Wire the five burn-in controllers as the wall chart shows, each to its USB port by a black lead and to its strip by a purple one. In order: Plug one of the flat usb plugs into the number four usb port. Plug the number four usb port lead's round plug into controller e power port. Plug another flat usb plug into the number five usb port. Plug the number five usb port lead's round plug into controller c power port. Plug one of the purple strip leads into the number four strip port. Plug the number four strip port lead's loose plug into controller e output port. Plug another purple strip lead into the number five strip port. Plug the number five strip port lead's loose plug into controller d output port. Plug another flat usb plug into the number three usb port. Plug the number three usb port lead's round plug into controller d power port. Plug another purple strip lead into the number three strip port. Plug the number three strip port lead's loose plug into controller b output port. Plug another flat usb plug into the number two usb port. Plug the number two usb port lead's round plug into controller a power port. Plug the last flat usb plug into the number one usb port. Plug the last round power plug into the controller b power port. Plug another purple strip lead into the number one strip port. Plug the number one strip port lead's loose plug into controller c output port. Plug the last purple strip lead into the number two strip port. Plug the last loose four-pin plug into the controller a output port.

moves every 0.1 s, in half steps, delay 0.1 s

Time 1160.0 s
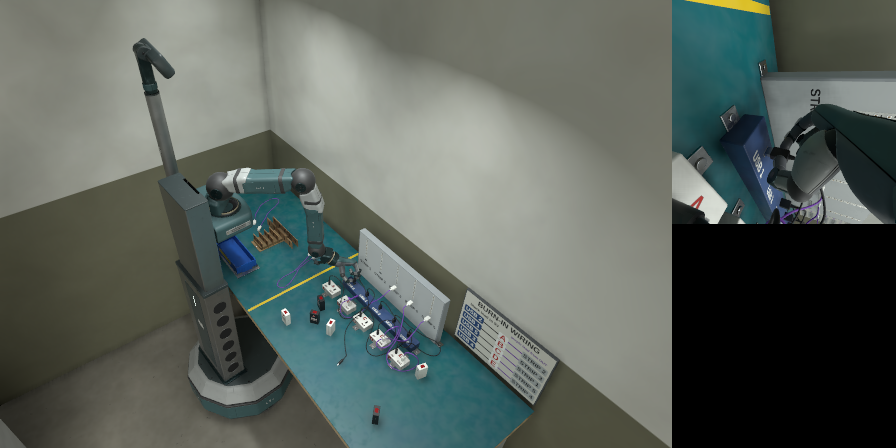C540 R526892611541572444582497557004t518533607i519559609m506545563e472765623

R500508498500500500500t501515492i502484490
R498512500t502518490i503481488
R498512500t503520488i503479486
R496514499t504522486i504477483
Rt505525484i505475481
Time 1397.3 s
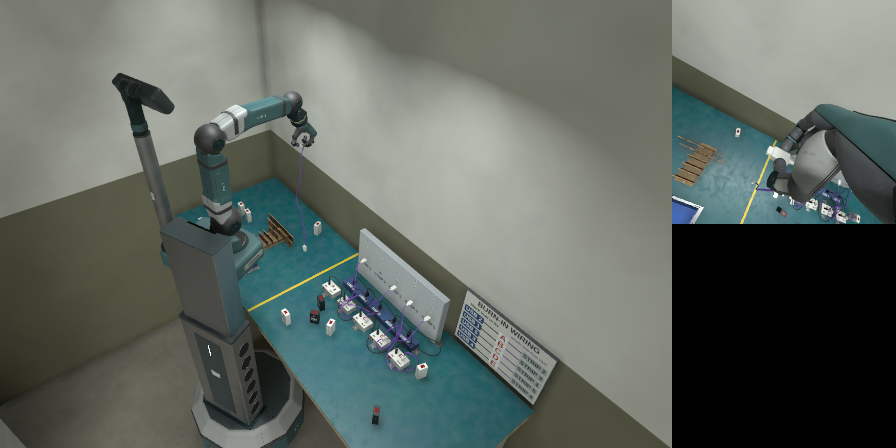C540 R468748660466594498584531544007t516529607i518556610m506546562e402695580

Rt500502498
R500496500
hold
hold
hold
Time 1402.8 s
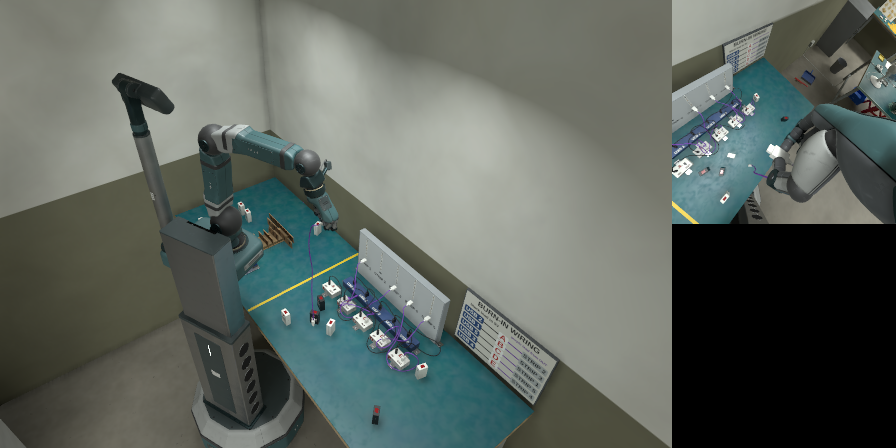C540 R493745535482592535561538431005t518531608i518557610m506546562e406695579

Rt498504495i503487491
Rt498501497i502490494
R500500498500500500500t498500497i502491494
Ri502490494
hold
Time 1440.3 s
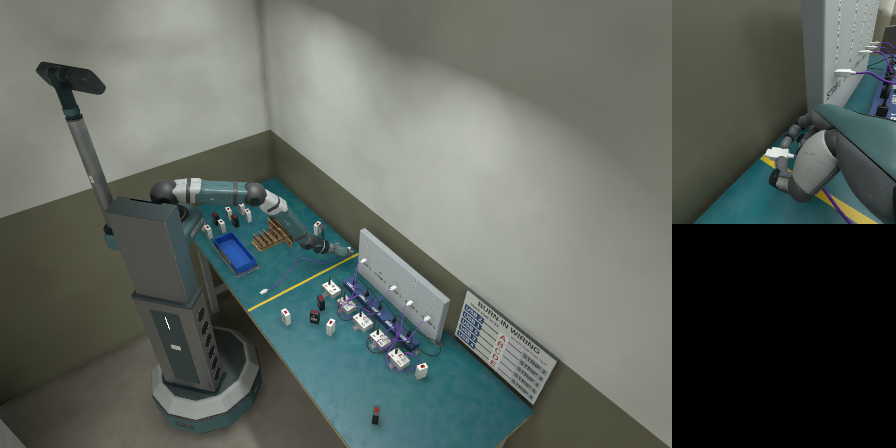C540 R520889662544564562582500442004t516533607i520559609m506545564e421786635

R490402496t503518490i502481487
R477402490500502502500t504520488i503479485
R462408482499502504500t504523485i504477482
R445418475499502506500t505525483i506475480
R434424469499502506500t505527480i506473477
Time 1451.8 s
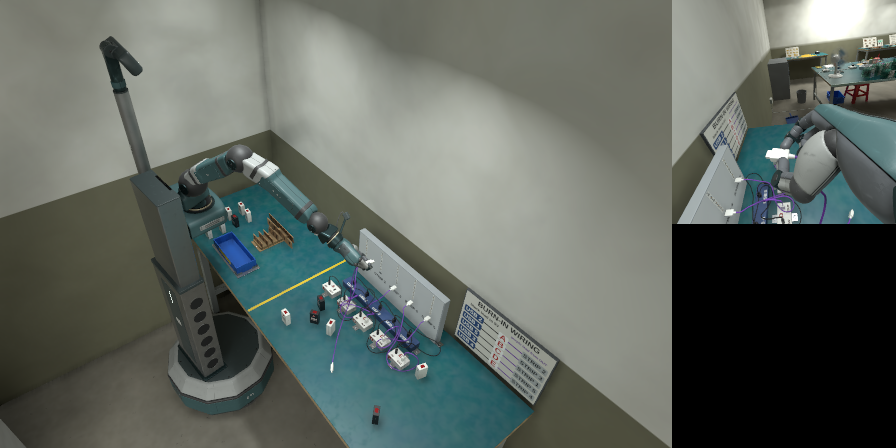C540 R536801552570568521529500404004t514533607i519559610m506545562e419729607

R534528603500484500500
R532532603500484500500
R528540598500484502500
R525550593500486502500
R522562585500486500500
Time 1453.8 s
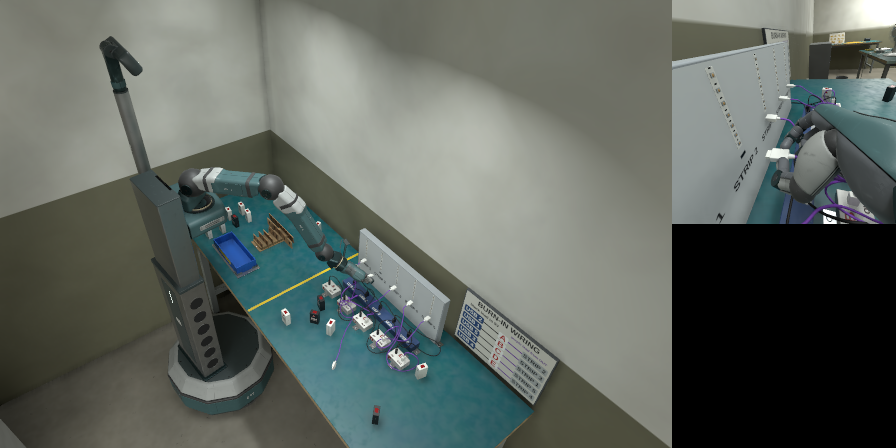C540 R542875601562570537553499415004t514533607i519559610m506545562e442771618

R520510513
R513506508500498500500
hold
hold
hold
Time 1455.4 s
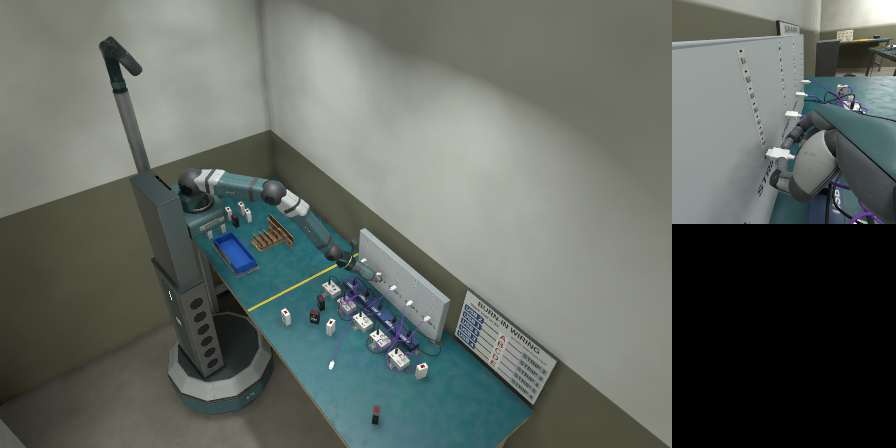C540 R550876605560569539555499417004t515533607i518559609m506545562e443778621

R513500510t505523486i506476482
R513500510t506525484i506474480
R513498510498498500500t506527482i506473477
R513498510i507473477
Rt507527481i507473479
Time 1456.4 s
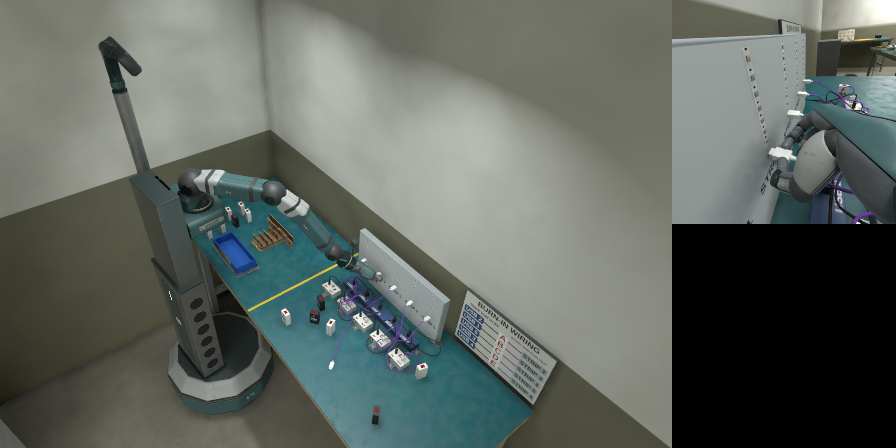C540 R551877606560570540556500417004t515533607i518559609m506545562e443778621

R518498513
hold
R520496513
hold
R518498513
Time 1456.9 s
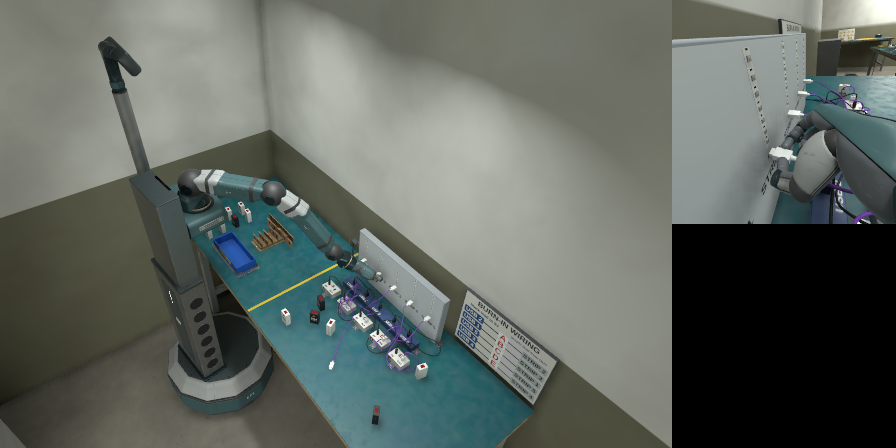C540 R551877606560570540556500417004t514533607i518559609m506545562e443779621

R516496513498498500500
R514496511
hold
hold
hold
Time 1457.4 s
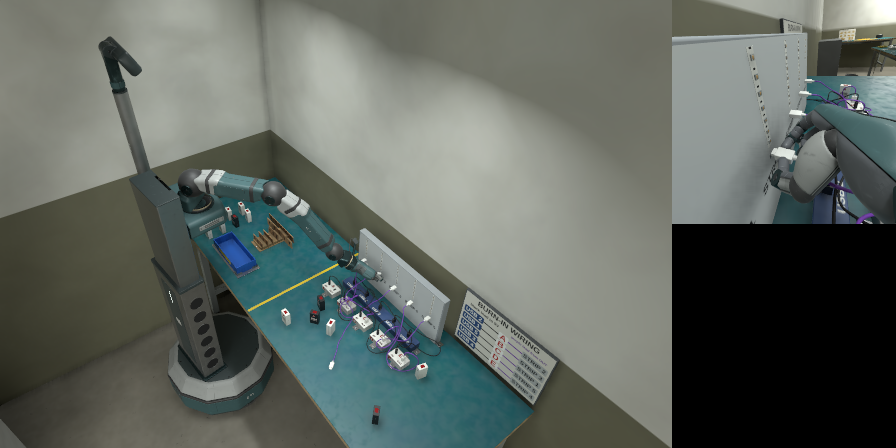C540 R551877606559570540556500417004t514534606i518559609m506545562e443779622

R492496511
R478496509
R490498500502502500500
R512498490504504503500t506526482i507473479
R516500488505504507500t504523485i505476483m500500499
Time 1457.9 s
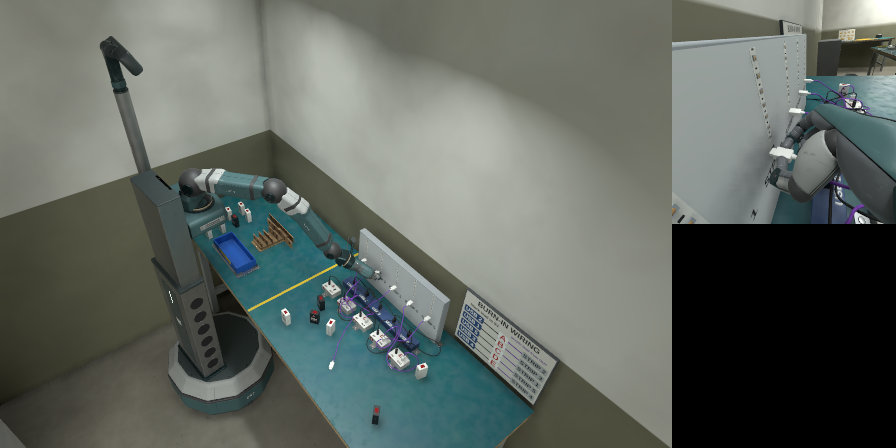C540 R550876608560569540556500417004t516534607i518559609m506545562e443776622

R509500495505502509500t504519488i505479486m500501498
R506498503505502507500t503518489i504480487m500500499
R505498505t504521487i505478485
R507500507t505523485i506476482m500499501
R509500510500498500500t506525483i506474480
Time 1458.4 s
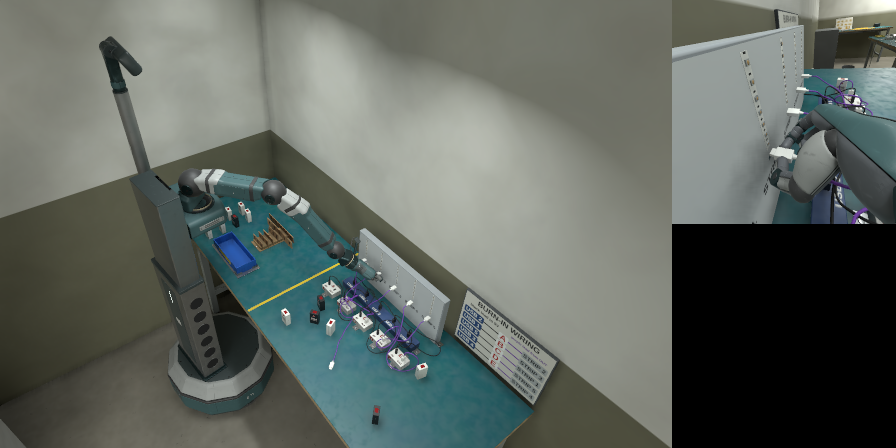C540 R551876606557571542554506416004t515534607i518559609m506545561e443777621

R508498511t506528480i507472477m500500501
R509498510
R509498510t507527481
R509498508
hold
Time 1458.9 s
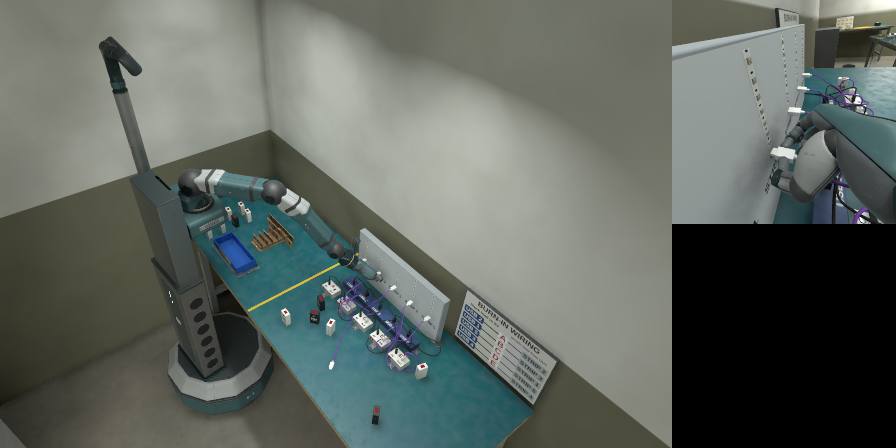C540 R551876607557571542554506416003t514534606i518560609m506545562e443778622

hold
R493498505
R484498501498500498500
R492500497495498495500
R509500493491496492500t504526481i506473479
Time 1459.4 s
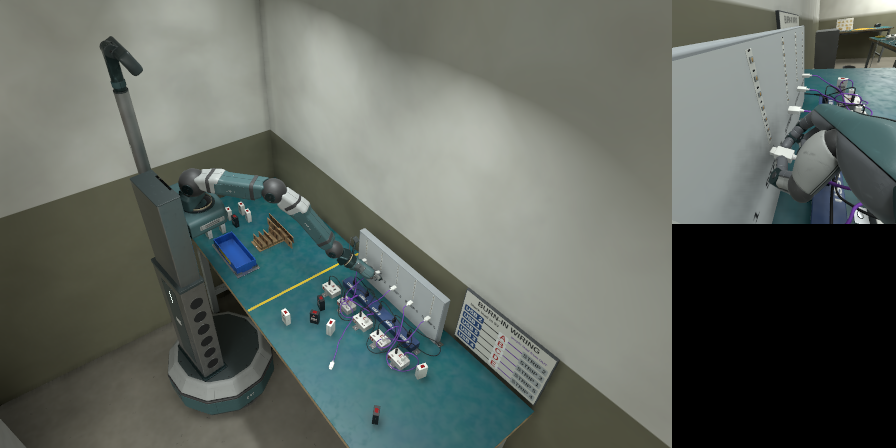C540 R550876608558570541554504416004t517534607i518559609m506545562e443776622

R511500492489494490500t503523485i505476483m500500499
R507500495488496488500t503519488i504479486m500501498
R504500501492496489500t503518489i504480487m500501499
R506500503495498493500t503515491i503483489
R507500505498498498500t504518489i504480487m500499501
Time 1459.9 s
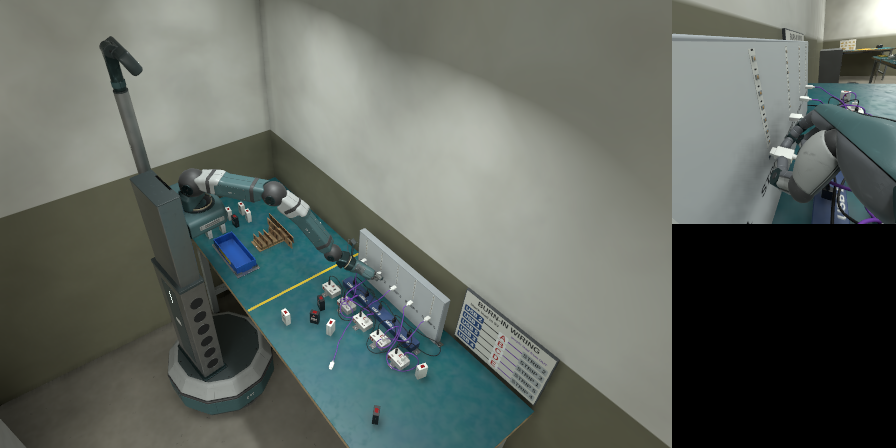C540 R551876606563568538557493418004t516534607i518559609m506546561e443779621

R507500507t504521487i505478485
R508500511500498500500t504523485i505476483m500499501
Rt505526483i506474481
R509498510t506528481i507472478
hold
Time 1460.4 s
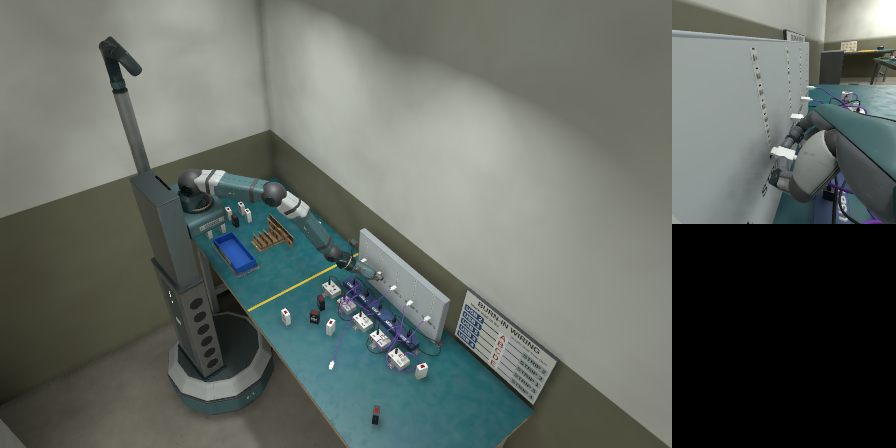C540 R551876606562568538558493419003t515534606i518559609m506545562e443780621

hold
R505498505
R504498503
R500500498500500500500
R495500495
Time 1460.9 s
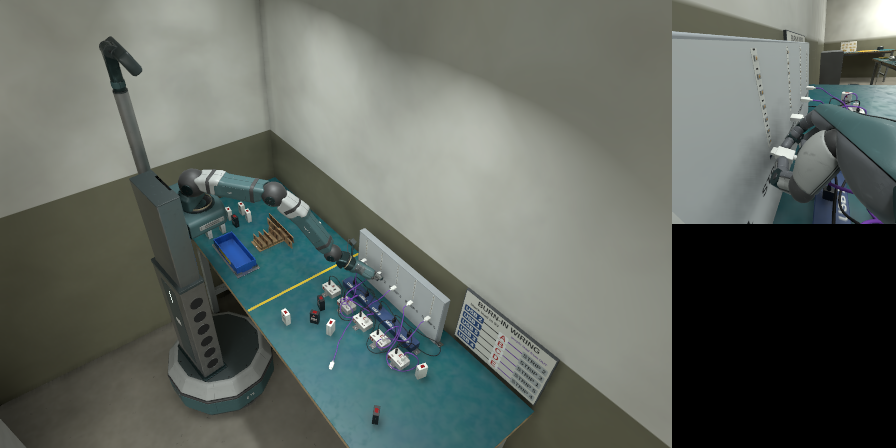C540 R551876606563568538557492418003t515534607i518559609m506545562e443779621

R493500493500502500500
R489500490
R490498486500502500500t505525483i506475481
R492498489t504521486i505477484m500501499
R495500493t503518490i504481488m500501498
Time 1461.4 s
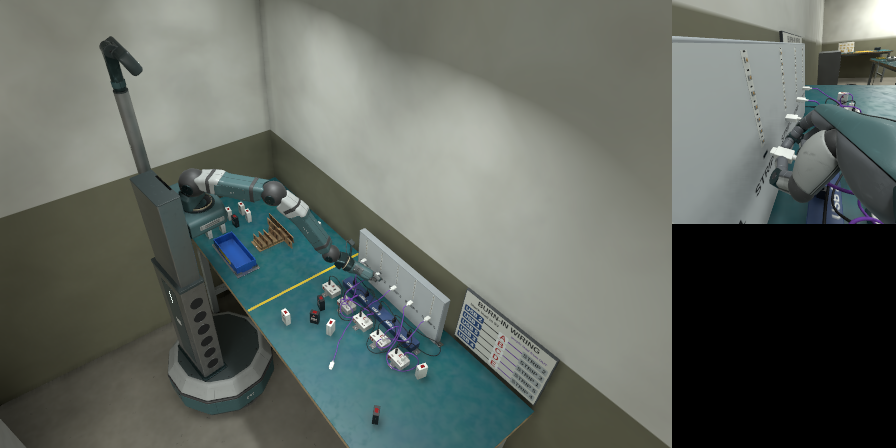C540 R549876604563568537556492418004t516533607i518559609m506545562e443778620

Rt502514492i503484491m500501499
R500500500
R500500502
Rm500499501
R500500502
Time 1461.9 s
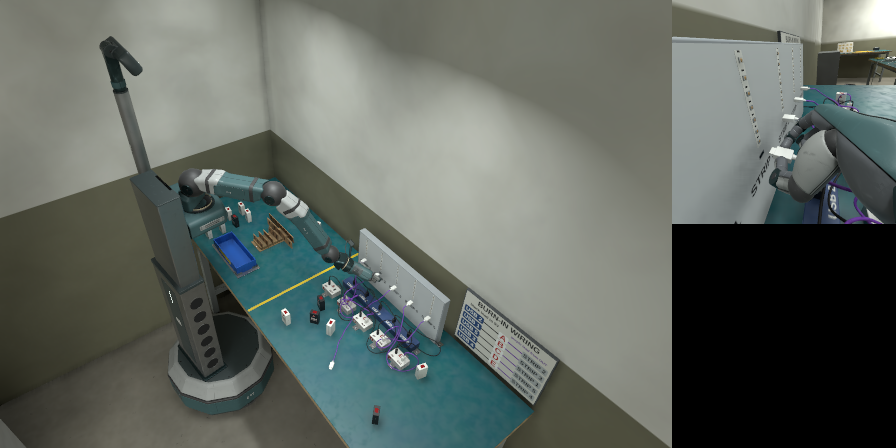C540 R549876604563568537556492418004t516533607i519558609m506546561e443778620

R500500502499498504500
R499502504496496512500
R499502504493494515500
R500502502493492517500
R500502500493494515500
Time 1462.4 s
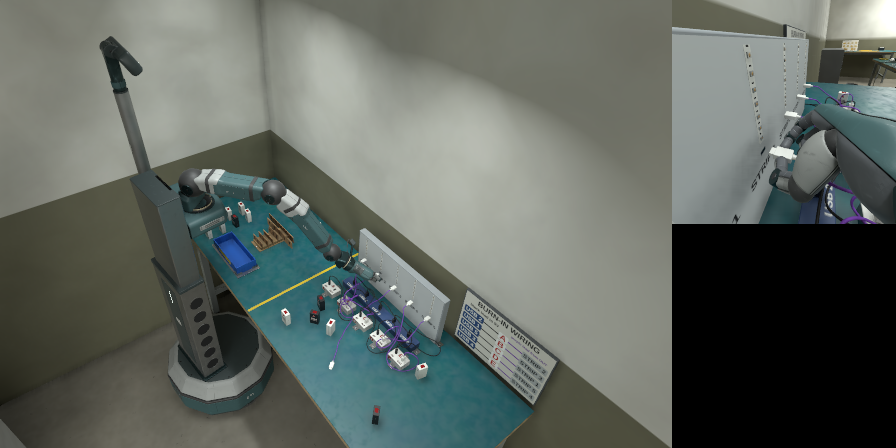C540 R549877604555575536560495420004t516533607i519558609m506545562e443776620

R500500500
hold
hold
R489492492
R479484482496502497500
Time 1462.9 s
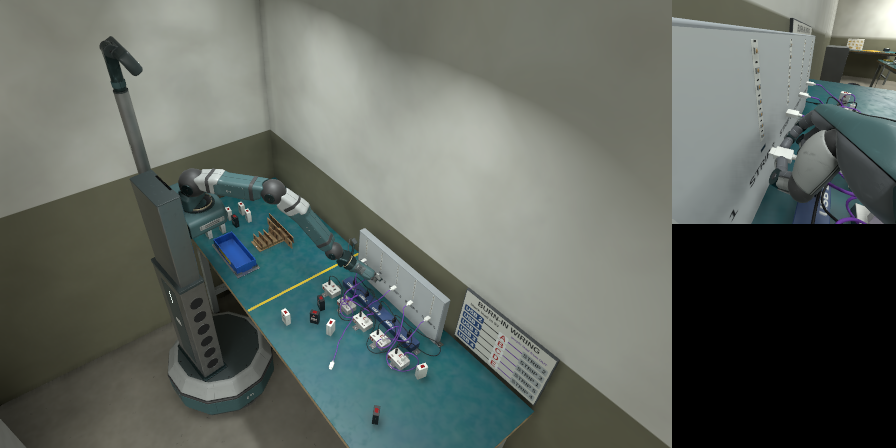C540 R548877604552578536561496421004t516533607i519558609m506545562e442775620

R466474472492502497500
R457470468492502497500
R460472473492502497500t503516491i503483490m500500501
R471478481t503519488i503481487
R486490489496500499500t503522486i504479485
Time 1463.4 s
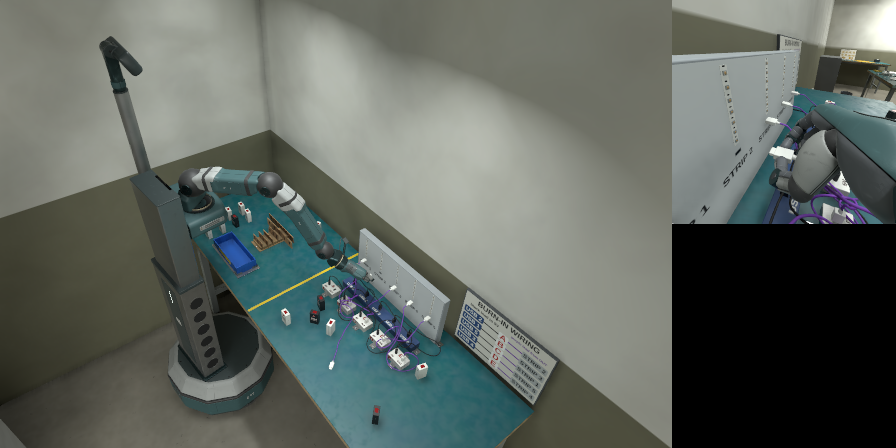C540 R539870597555578531560489421004t516533607i518558609m506545562e440764617

Rt503518489i504482488
R498500500t502515492i503485491m500500499
hold
hold
B501500499
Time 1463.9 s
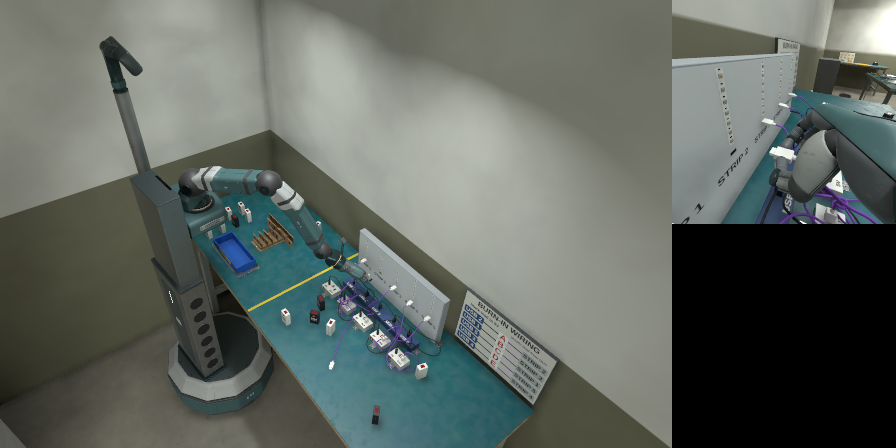C540 R538870596555578530560488421004t516533607i518559609m506545562e440763616

B510500493
B525500483
B539499473
R506504503 B544499468
R502502498 B538499472
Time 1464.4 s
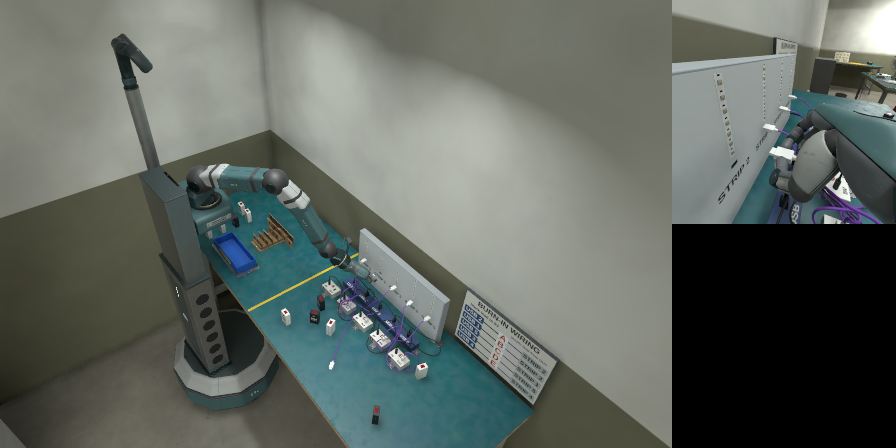C540 R546870595556578527555488417004t516533607i518559609m506545562e449763620

B523499482
R496496499
R496496499
hold
hold
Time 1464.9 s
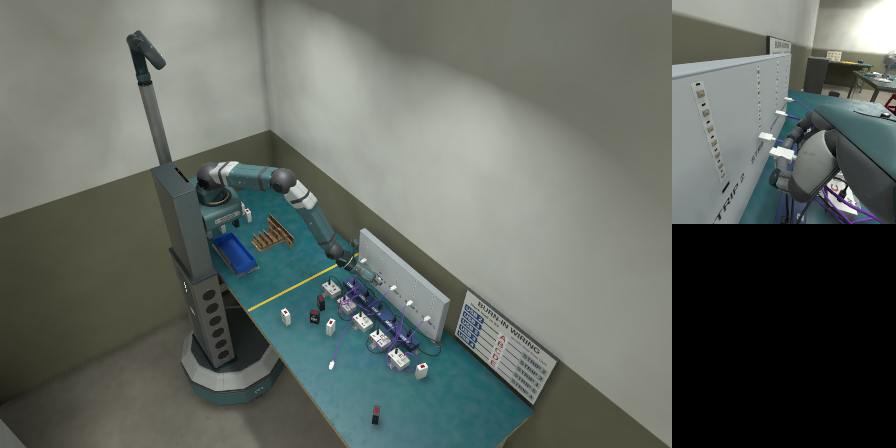C540 R549869591557578525552489416004t516533607i518559609m506545562e453763620

hold
hold
hold
hold
R488510510
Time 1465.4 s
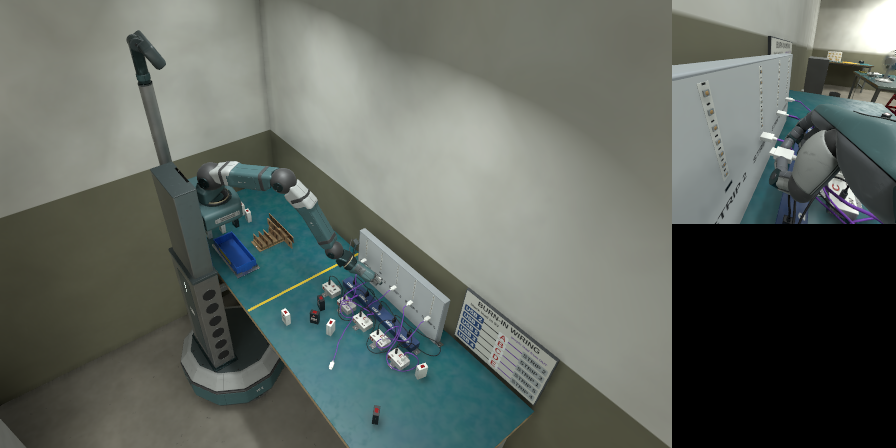C540 R549870592557578525553488416004t516533607i518559609m506545562e453763621

R476522520498498498500
R468532533498496498500
R471536542498494498500
R493526539498494498500
R517514533498494500500
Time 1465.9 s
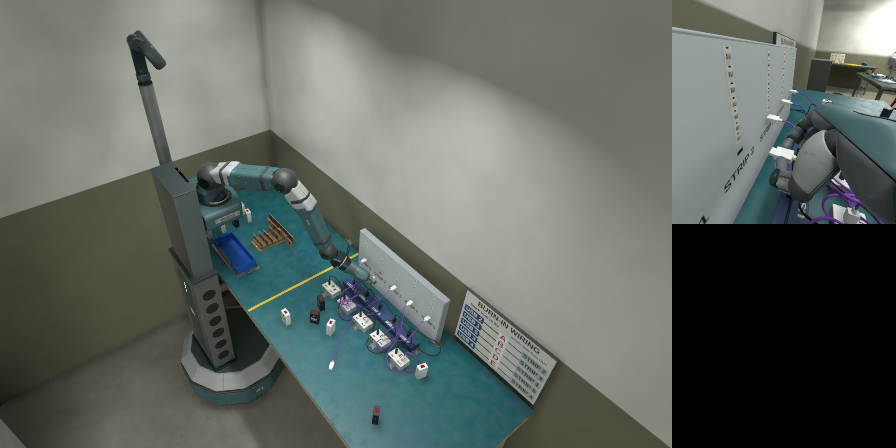C540 R544877600558577526555486418004t516533607i518559609m506545562e455765623

R526504525500494500500
R521500518
R511498510
hold
hold
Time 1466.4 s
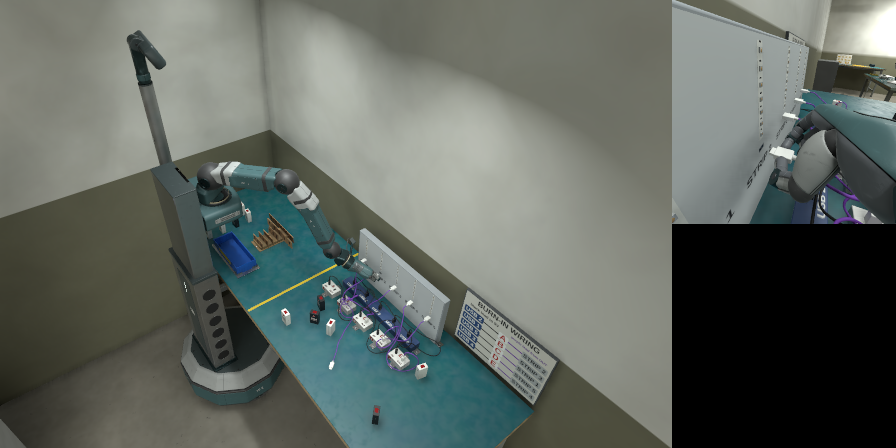C540 R548877604557577528558486419004t516533607i518559609m506545562e456767625

hold
R504500503
R505500505500498500500
R509500508500498498500
R511500508
R511500506
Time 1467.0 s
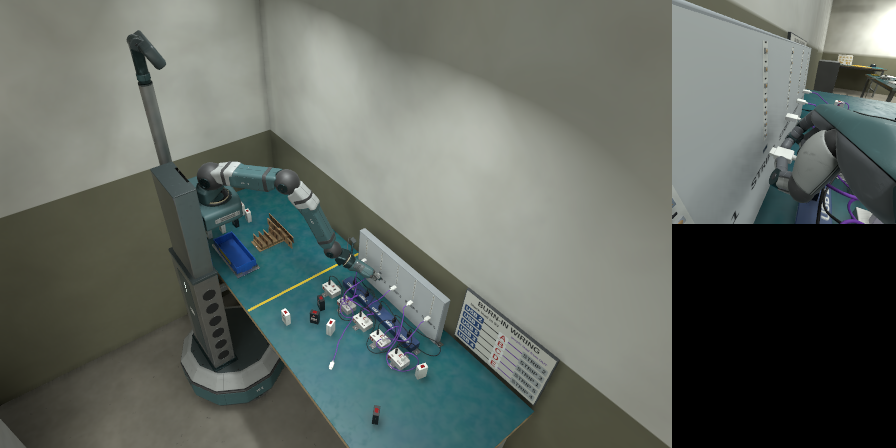C540 R550877605557577528558486420004t516533607i518559609m506545562e456768626

R509500506
R505500505500498498500
R505500505
R505500507
R507500507t502518489i504482489m500500501
